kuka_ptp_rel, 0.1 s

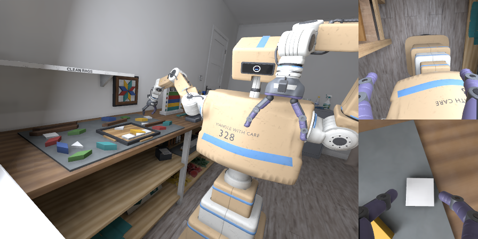R joints 54 139 -120 65 -21 27 -118, -235 -830 834, -16 -46 -88, -95 31 1, 65, tips 0 -41 146, 0 41 146. L joints 162 13 -92 109 -74 65 -74, 227 96 1032, 0 0 -100, -1 -100 0, 126, tips 0 75 146, 0 -74 147. Torso joints 318. Base. Camera 779 103 1145, -83 -51 -24, -54 83 11

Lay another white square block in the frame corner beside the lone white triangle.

R: PTP_REL {A1 -0.01, A2 -0.01, A3 -0.04, A4 -0.01, A5 0.06, A6 0.01, A7 0.03}
R: GRIP(64.6)
